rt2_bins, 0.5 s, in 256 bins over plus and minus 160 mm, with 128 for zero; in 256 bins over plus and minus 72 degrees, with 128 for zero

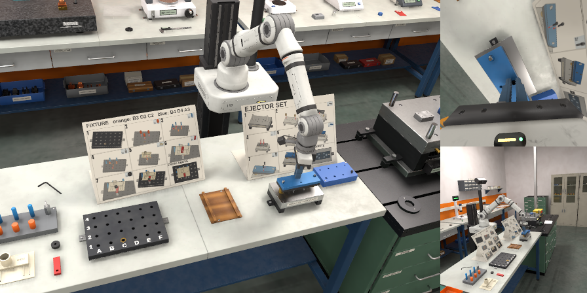R 676 48 117, 0 0 -100, -94 35 0, 8. Base. Camera 1645 -670 1150, -72 29 -63, 32 95 8

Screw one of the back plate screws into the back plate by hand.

0 128 128 129 128 128 129 201 128 128 128
